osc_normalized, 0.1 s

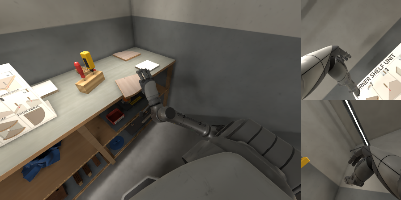R 565 -259 158, 99 -11 0, 0 0 100, 45, tips 14 20 134, 25 81 135, 7 81 135, -11 82 131. L 643 498 357, 69 32 -65, -68 -2 -73, 104, tips 9 10 133, 25 -112 135, 7 -113 135, -11 -113 131. Base. Head -33 45. Camera 122 -43 478, 59 -38 -71, -54 -84 0

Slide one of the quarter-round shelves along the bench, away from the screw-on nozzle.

[0.012, -0.063, -0.020, 0.000, -0.002, 0.103, 0.14, 0.000, 0.000, 0.000, 0.000, 0.000, 0.000, 0.000, 0.000, 0.000, 0.000, 0.000, 0.000, 0.000, 0.000, 0.000, 0.000, 0.000, 0.000, -1.00, 0.000, 0.000, 0.000, 0.000, 0.000, 0.000, 0.000, 0.000, 0.000, 0.000, 0.000, 0.000, 0.000, 0.000, 0.000, 0.000, 0.000]
